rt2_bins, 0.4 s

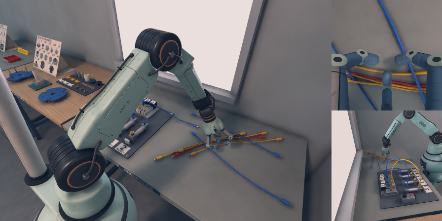R 496 -257 51, 2 -50 -86, -16 85 -50, 30, tips 0 -23 132, 20 12 133, -20 12 132. Base. Camera -120 -369 693, 65 46 -60, 57 -82 -1

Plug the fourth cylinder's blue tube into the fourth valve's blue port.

0 159 199 126 122 127 107 200 128 128 128 128 128 128 128 128 128 128 128 128
